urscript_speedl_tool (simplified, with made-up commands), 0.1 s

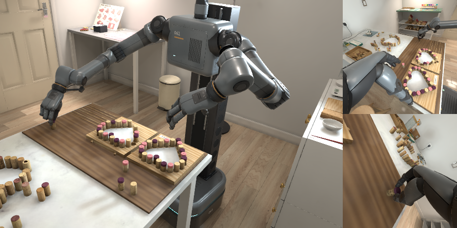R -512 620 1037, -26 97 -1, -16 -5 -99, 9, tips 16 27 124, 25 61 126, 6 44 75, -13 40 67. L 77 394 738, -2 86 50, 97 -10 22, 96, tips 17 13 122, 29 -106 123, 6 -107 125, -18 -107 121. Base. Camera 675, 3 47 88, 100 -6 0

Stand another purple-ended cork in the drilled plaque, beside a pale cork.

right: speedl(in_tool([0.000, 0.000, 0.000, 0.00, 0.00, 0.00]), a=5)
right: rq_move(255)
right: set_thumb([0.001, 0.024, -0.005])
right: set_index([-0.005, -0.018, -0.004])
right: set_middle([0.000, 0.000, 0.000])
right: set_ring([0.000, 0.000, -0.010])
left: speedl(in_tool([0.000, 0.000, 0.000, 0.00, 0.00, 0.00]), a=5)
left: rq_move(0)
left: set_thumb([0.000, 0.000, 0.000])
left: set_index([0.000, 0.000, 0.000])
left: set_middle([0.000, 0.000, 0.000])
left: set_ring([0.000, 0.000, 0.000])
set_base([0.000, 0.000, 0.00])
